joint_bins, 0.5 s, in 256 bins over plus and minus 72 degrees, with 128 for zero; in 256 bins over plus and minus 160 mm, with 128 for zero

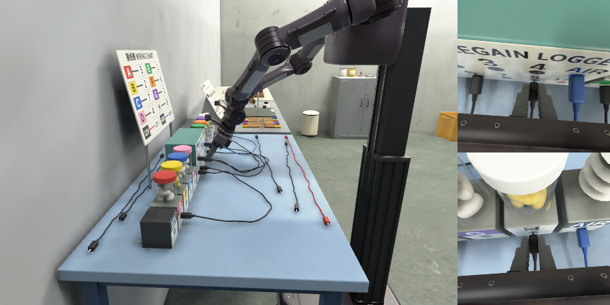R joints 20 48 -41 67 -27 -22 -114, 570 -397 44, 53 0 -85, 0 -100 0, 13. L joints 68 -7 -124 52 -38 -29 -28, 568 -42 47, 53 1 -85, 0 -100 0, 13. Torso joints 916. Base. Camera 407 1150 462, 6 -95 -31, -100 -6 0

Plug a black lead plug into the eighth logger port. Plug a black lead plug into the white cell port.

129 128 128 127 128 128 128 0 127 129 130 127 128 127 125 0 127 128 128 128
